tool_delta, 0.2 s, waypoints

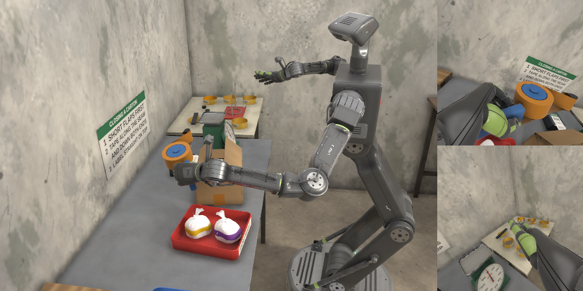R 176 601 1851, -74 67 -5, -18 -13 97, 31, tips 59 102 75, 27 142 98, 5 154 102, -17 142 101, -39 120 89. L -151 657 1135, -5 50 86, 100 1 6, 15, tips 19 -24 125, 22 -56 125, 5 -53 123, -11 -49 114, -23 -40 102. Base. Camera 959, -2 45 89, 100 5 0

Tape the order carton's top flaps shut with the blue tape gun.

R514491519500500500499t496501499i500500499m500500500r499503496l499502497 L501500499500501500485t497462485i497521490m500506497r501510493l505507494 B500500500
